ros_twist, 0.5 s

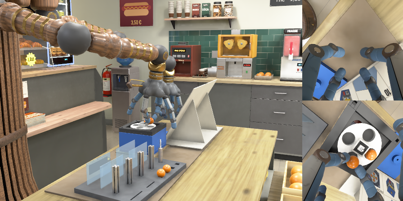R 682 -61 155, -13 6 -99, 42 91 0, 23, tips 0 -22 178, 116 0 176, 0 21 178, -116 0 177. L 721 331 87, 0 0 -100, 27 96 -1, 54, tips 0 36 179, 37 0 179, 0 -37 179, -36 0 179. Base. Camera 890 -1460 493, -14 97 -18, 99 14 -1

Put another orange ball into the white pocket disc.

right_twist: {linear: {x: 0.001, y: 0.002, z: -0.028}, angular: {x: 0.00, y: 0.00, z: 0.00}}
right_gripper: {position: 0.008}
right_thumb: {thumb_x: 0.000, thumb_y: 0.000, thumb_z: 0.000}
right_index: {index_x: 0.000, index_y: 0.000, index_z: 0.000}
right_middle: {middle_x: 0.000, middle_y: 0.000, middle_z: 0.000}
right_ring: {ring_x: 0.000, ring_y: 0.000, ring_z: 0.000}
left_twist: {linear: {x: 0.000, y: 0.000, z: 0.000}, angular: {x: 0.00, y: 0.00, z: 0.00}}
left_gripper: {position: 0.054}
left_thumb: {thumb_x: 0.000, thumb_y: 0.000, thumb_z: 0.000}
left_index: {index_x: 0.000, index_y: 0.000, index_z: 0.000}
left_middle: {middle_x: 0.000, middle_y: 0.000, middle_z: 0.000}
left_ring: {ring_x: 0.000, ring_y: 0.000, ring_z: 0.000}
cmd_vel: {linear: {x: 0.000, y: 0.000}, angular: {z: 0.000}}
